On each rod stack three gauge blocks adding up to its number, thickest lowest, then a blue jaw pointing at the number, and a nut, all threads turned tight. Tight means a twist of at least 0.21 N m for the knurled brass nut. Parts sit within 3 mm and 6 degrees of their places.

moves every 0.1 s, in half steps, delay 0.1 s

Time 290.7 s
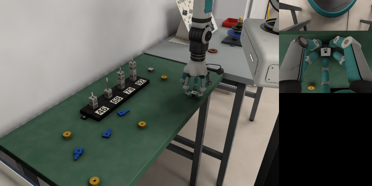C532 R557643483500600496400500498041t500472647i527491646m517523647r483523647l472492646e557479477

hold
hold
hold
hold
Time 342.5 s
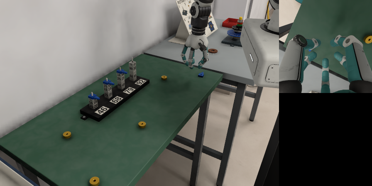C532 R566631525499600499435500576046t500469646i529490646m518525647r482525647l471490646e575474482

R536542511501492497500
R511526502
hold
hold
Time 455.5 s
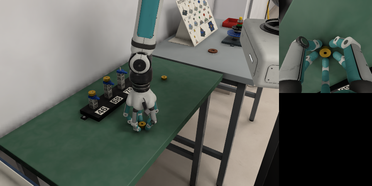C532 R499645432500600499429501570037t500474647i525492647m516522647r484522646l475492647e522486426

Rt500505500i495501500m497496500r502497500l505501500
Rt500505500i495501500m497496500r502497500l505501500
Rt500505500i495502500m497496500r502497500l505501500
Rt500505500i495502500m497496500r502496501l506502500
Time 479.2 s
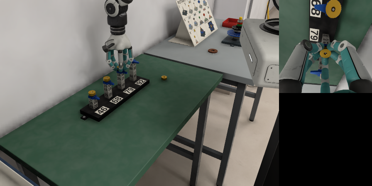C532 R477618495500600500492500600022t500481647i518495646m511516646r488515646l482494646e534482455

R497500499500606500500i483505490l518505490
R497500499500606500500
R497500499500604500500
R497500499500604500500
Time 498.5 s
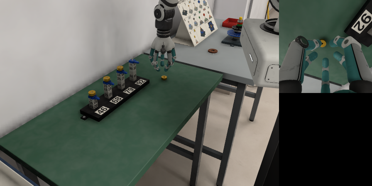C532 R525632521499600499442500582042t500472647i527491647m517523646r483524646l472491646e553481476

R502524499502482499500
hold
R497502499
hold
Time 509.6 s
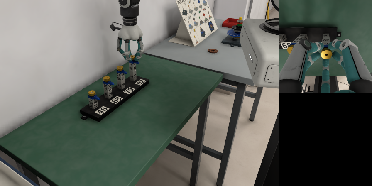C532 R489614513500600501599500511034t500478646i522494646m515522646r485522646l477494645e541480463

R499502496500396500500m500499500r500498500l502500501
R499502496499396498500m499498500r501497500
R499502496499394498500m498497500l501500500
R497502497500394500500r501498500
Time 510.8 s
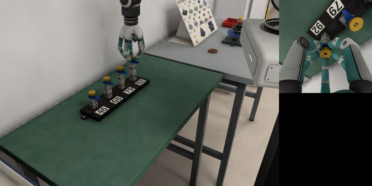C532 R490614513500600499422500562034t500475646i524492647m514520646r485520647l476493646e542480463

R498504501502394499500
R497504499502394499500
R497502499500396500500
R496502499500396500500
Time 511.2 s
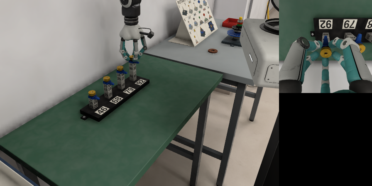C532 R490614514500600500401500488034t500475646i524492647m514520646r485520647l476493646e542480463

R496504501500396500500
R496504499500394500500
R496502499500394500500
R496502499502396499500
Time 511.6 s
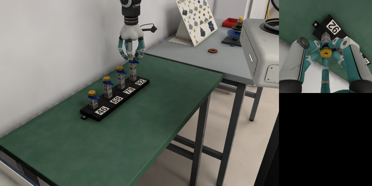C532 R490614514500600500438499422034t500475646i524492647m514520646r485520647l476493646e542480464

R496504499502396499500
R495504498500396500500
R495502498500396500500
R495502498500406500500
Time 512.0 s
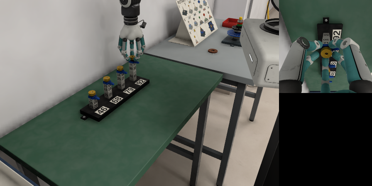C532 R489614514500600500511500401034t500475646i524492647m514520646r485520647l476493646e542480464

R495502498500422500500
R495504498500452500500
R497504497502480499500
hold
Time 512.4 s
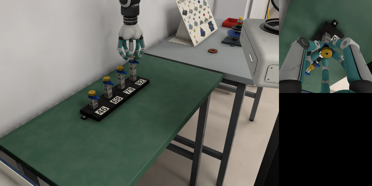C532 R489614514500600500563500422034t500475646i524492647m514520646r485520647l476493646e541480464

hold
R497502499i499500500r501500500
R497502499500502500500t500503500i496501500m498497500r503497500l503501500
Rt500504500i495502500m498496500r503496500l504501500
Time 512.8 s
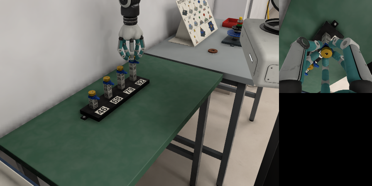C532 R489614514500600500564500424034t500475646i524492647m514520646r485520647l476493646e541480463

Rt500504500i495502500r503496500l504501500
R496504499499502498500t500504500i495502500m501500500r500499500l505501500
R496504499499506498500t500504500i495502499l504501500
R496504499500528500500t500504500i499500499r500500499l504501500
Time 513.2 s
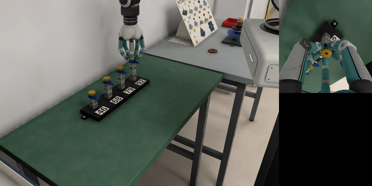C532 R489614514500600500563500422028t500480646i519494647m514519647r487518647l481494647e541480464

R497504499500554500500t500504500i500500499
R499504498500580500500t500504500l500500499
R501502497500598500500t500501500i499501499m499499499l501500499
R501502497500604500500t500504497i492504496m494494496r505493496l508502496
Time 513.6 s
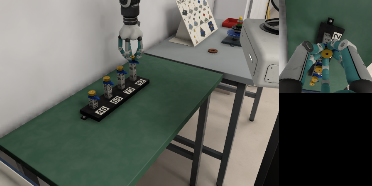C532 R489614514500600500522500402027t500484647i519493647m515519647r487519647l482495647e541480464

R501504496499604498500t500509494i485506492m490488493r509488493l514504493
R499504496499604498500t500513492i481507489m488485490r512485490l518506489
R499502496500606500500t500512493m490486491r511486491l517506490
R498502494500606500500
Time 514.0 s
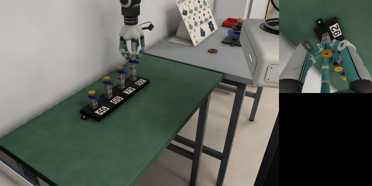C532 R490614514500600500447500415023t500484646i517493646m513518646r488516646l484495646e542480464

R498502494500604500500
R495502493499604498500
R495500493499606498500
R495500493500606500500
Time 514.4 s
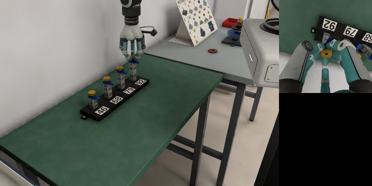C532 R490614514500600500402500478023t500484646i517493646m513517646r487516646l484494646e542480464

R494502494500604500500
R494500494500604500500
R492500495500604500500
R492502495500604500500
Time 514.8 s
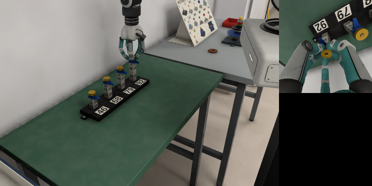C532 R490614513500600500416500554023t500484646i517493646m513517646r487516646l484495646e542479463

R490500497500606500500m491486492r512488491
R490500497500606500500
R490500497500604500500
R491500499500604500500
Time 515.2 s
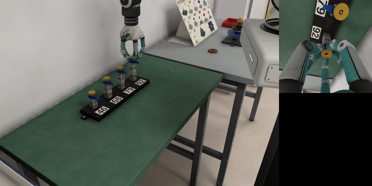C532 R490614513500600500478500598023t500484646i517493646m514517646r488516646l484495646e542480463

R489500500501606502500
R490500502501606502500
R492500501500604500500
R492500503502604499500
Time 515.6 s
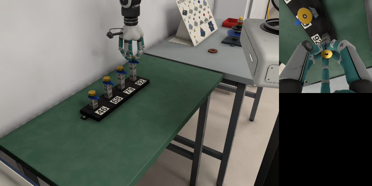C532 R489614513500600500554501584023t500484645i517493646m514517646r488517646l484495646e541480463

R492500503502604499500
R493500505500606500500i483509490l517504491
R495500504500606500500
R497500503500604500500
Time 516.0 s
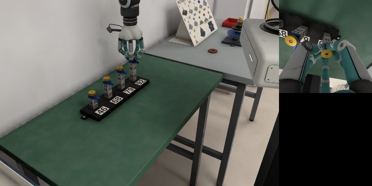C532 R489614513500600500598500521023t500484645i517493646m514517646r488517646l484495646e541480463

R497500503502592499500
R497500503502578499500
R498500501500550500500
R498500501500520500500
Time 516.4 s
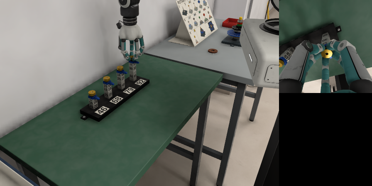C532 R489614514500600500591500459023t500484645i517493646m514517646r488516646l485494646e541480463

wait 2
Rt500508496i488506493m494490495r508492495l511503494
Rt500502499i497501499m499498499r502498499l503501499
Rt500499500i501500500m500501500r500501500l499500500
R498502501502492499500
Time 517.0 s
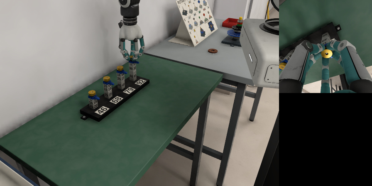C532 R489614514500600500589500455025t500484646i518493647m514518646r487517646l484494647e541480464

R497502499500470500500t500499499m501500499r500500499l500500499
R497502497500444500500i501500499m501500499r500501499l500500499
R497502497500420500500t500496500i504499500m503503500r499503500l497499500
R497504497500402500500r499503499l496499499
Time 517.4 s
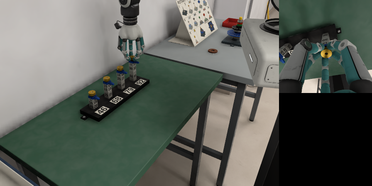C532 R489614514500600500598500483028t500482645i519493646m515519646r485519646l482493646e541480463

R497504497500396500500i503499500m502502500
R499504496500396500500t500498500m500501500r499501500l497499500
R499504496500396500500t500497500i501500500m499499500r500500501l497500501
R499504496500394500500r501499501
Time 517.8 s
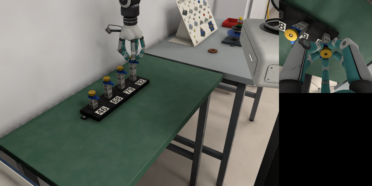C532 R489614513500600500583500556034t500478646i522492646m517522646r485521646l478492646e541480463

R499502496500394500500t500498501m498499501
R499502496500396500500
R499504496502396499500i501500500m499499500
R499504498502396499500
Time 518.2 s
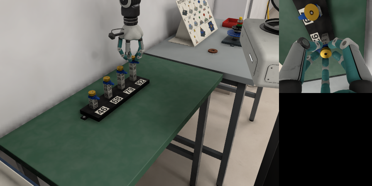C532 R489614513500600500519500598034t500476647i523492646m515521647r485520647l477493646e541480463

R497502499500394500500
R497502499500394500500
R500504500500396500500
R500504500499396498500
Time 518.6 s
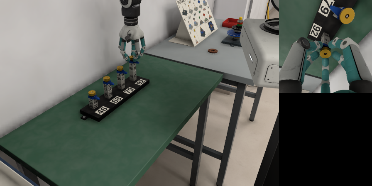C532 R490614513499600500443499582033t500476647i523492646m515520646r486520646l477493646e542479463

R498502501499396498500
R497502499500394500500
R497504499500394500500
R498504501502396499500
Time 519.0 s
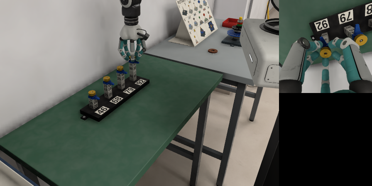C532 R490614513500600499402500518033t500476647i524492646m515520646r486520646l477493646e542480464

R496502501502396499500
R496502499500396500500
R496502499500396500500
R496504501500394500500
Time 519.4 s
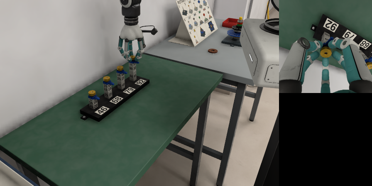C532 R490614514500600500417500444033t500476647i524492646m515520646r486520646l477493646e542480464

R496504499500394500500
R496504499502396499500
R495502498502396499500
R495502498500396500500
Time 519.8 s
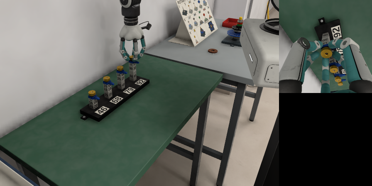C532 R490614514500600500482500402033t500476647i524492646m515520646r486520646l477493646e542480464

R495502498500396500500
R495504498500406500500
R495502498500422500500
R497502497500452500500
